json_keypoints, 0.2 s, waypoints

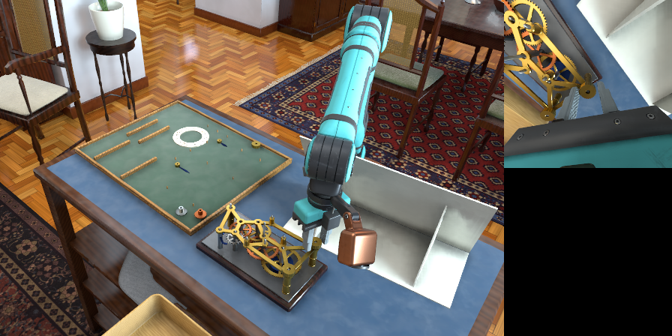R 764 208 99, 0 0 -100, -89 46 0, 35. Base. Camera 1415 454 820, -66 -43 -61, -56 83 3
{"arm": {"points": [763.8, 208.0, 219.1, 788.6, 195.1, 99.2, 739.7, 220.3, 99.0]}, "base": [0.0, 0.0, 0.000]}

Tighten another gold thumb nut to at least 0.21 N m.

{"arm": {"points": [763.7, 207.2, 219.0, 791.7, 209.9, 99.1, 737.0, 204.8, 98.8]}, "base": [-0.5, -0.5, 0.000]}
